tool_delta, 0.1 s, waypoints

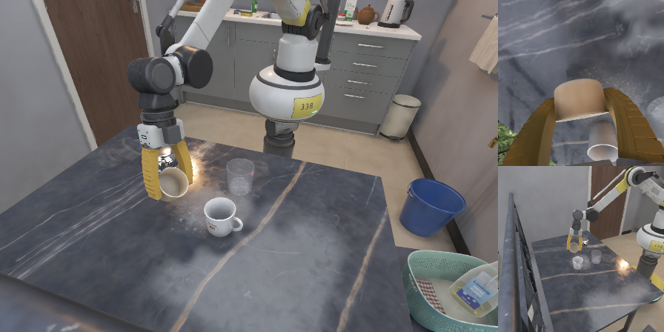R -165 424 450, 9 96 -25, 62 14 78, 70. Camera 1201, 3 61 79, 100 -5 0

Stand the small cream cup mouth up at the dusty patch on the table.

R498489510503476513491
